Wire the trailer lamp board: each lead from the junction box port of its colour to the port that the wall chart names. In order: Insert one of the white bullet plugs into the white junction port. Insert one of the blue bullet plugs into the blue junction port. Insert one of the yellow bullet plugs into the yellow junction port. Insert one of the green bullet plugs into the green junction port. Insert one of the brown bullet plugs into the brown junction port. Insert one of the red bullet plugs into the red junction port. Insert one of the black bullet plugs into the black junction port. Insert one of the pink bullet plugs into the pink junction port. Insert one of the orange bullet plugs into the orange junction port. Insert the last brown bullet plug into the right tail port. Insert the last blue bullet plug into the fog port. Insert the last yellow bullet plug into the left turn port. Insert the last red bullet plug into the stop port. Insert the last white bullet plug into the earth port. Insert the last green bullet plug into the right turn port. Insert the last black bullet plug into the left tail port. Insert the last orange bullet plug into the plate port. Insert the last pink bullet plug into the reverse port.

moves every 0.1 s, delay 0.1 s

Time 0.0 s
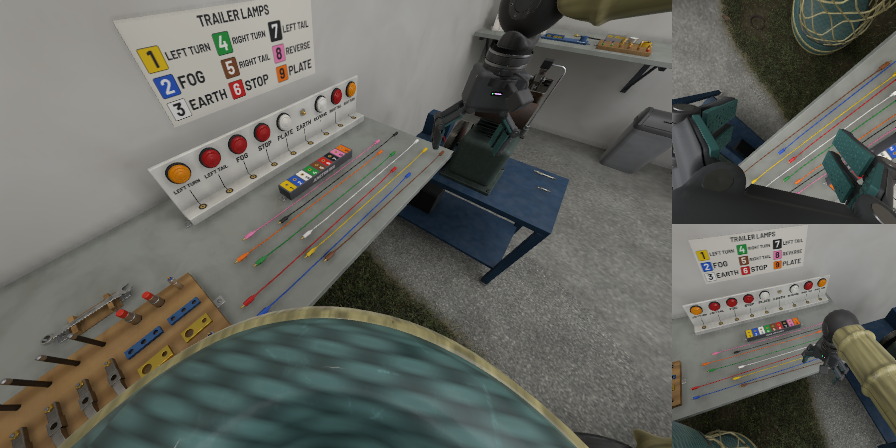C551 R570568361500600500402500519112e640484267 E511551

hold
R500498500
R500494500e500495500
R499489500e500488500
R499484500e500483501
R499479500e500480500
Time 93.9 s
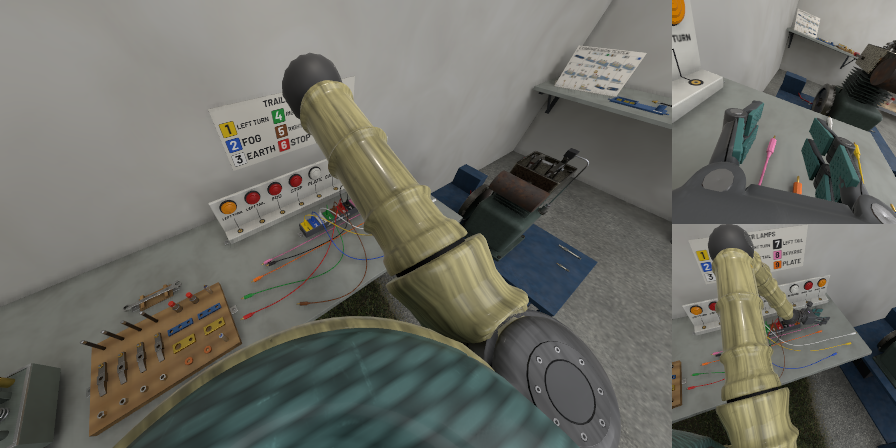C549 R566663453574537556562497421062e488541371 E474549

hold
hold
R500504501500500500460
R501509503501500499460
R502515505501501499460
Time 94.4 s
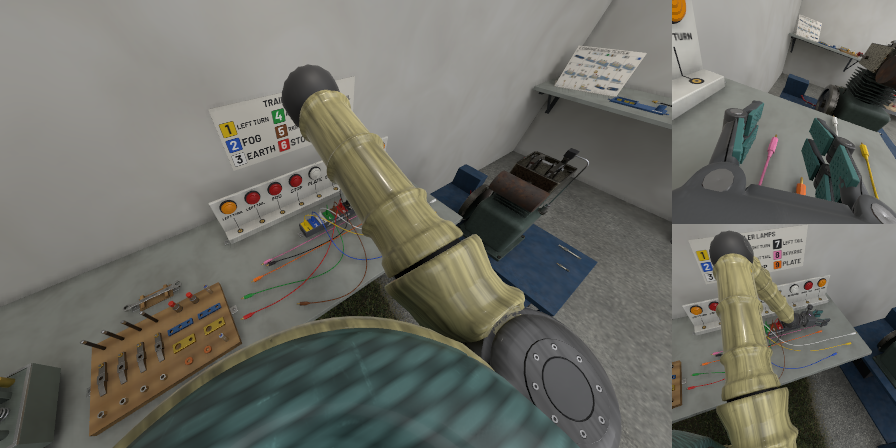C549 R567667453573534560564500423060e487544372 E474549

R502519506500501499476
R502517504
R501514502
R500509501
R500505499
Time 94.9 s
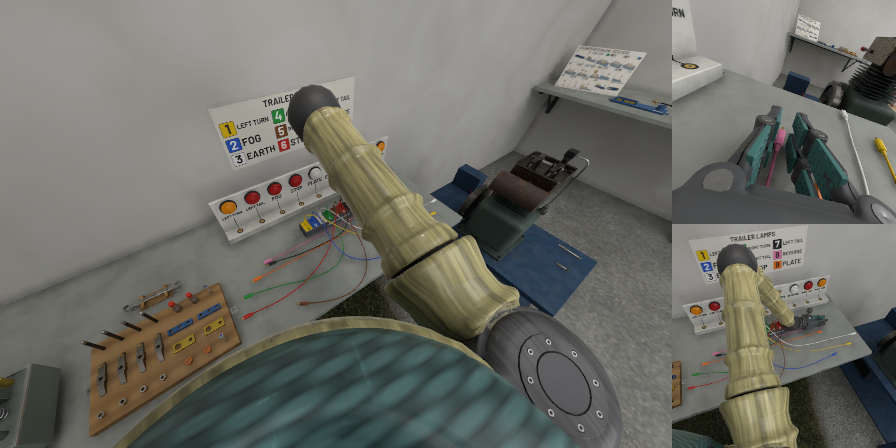C549 R568675456574533559563500422018e488553374 E474549

hold
R500503500500500500500
hold
hold
hold
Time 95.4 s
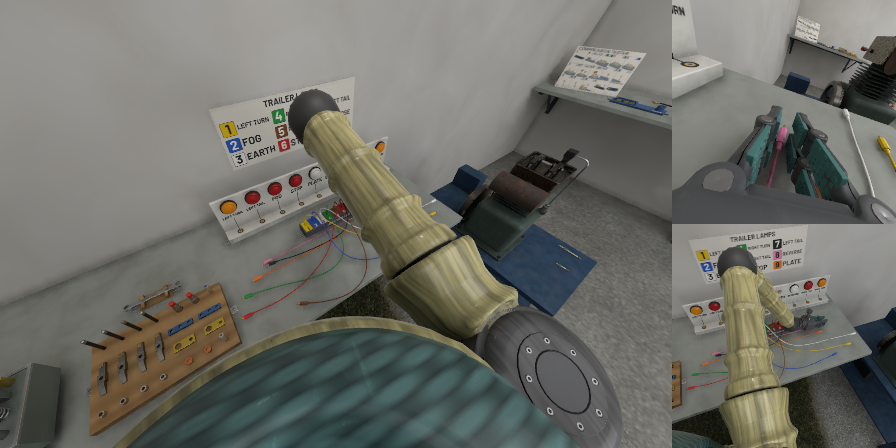C549 R568676456574531560563500422018e488555375 E474549

R501501500
R502500501499500501482
hold
hold
hold
hold
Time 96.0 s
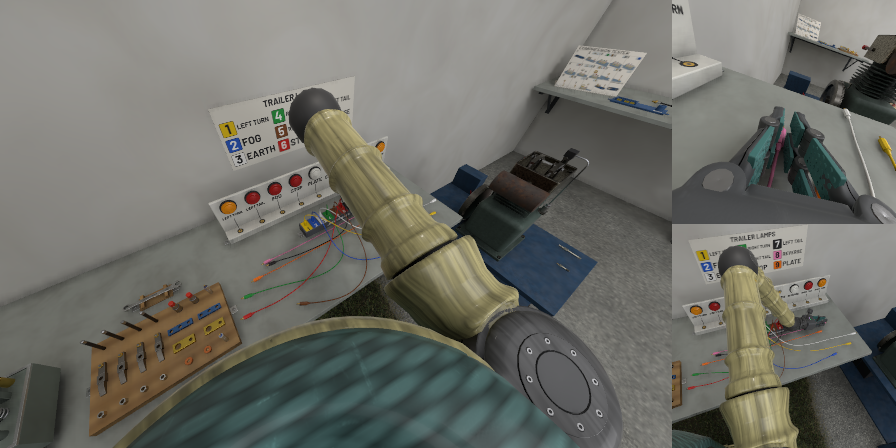C549 R569676456573532560563500422011e488554375 E474549

R499496499
R497491498e501491499
R491482497497502499500e500479496
R485475495493503500500
R476469495488505501500
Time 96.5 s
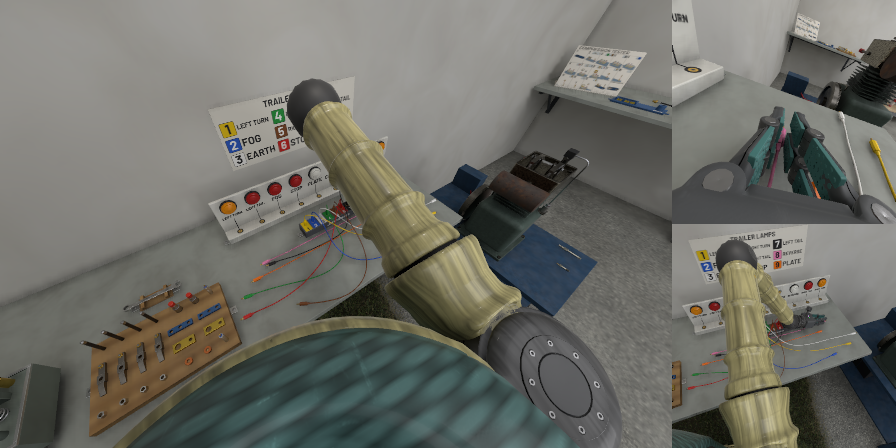C549 R566671455575534557562497421011e488550374 E474549

R470467495483506502500e518447492
R467468496479506505500e538442497
R468470496476506508500e554444501
R471474497475504511500e564452503
R474478498476502514500e570463504
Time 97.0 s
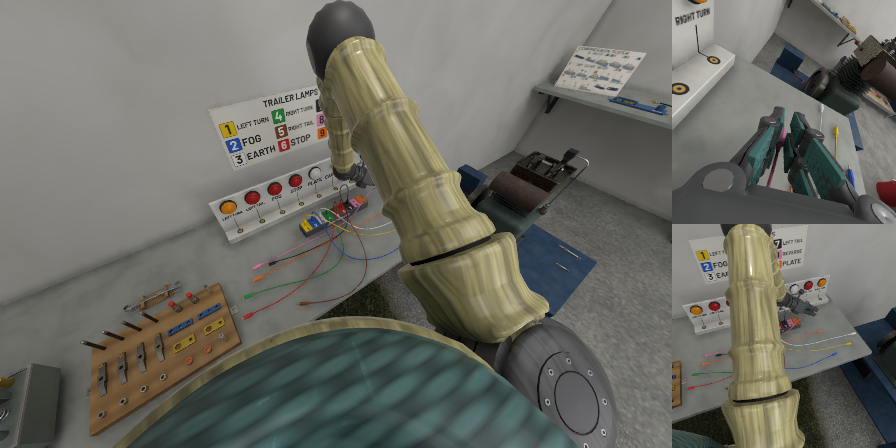C549 R550655452575558533555473421011e501522371 E474549

R477485498478500516500e572476506
R479491498478498517500
R482497497479496518500
R483500497481495520500
R483502497482495520500
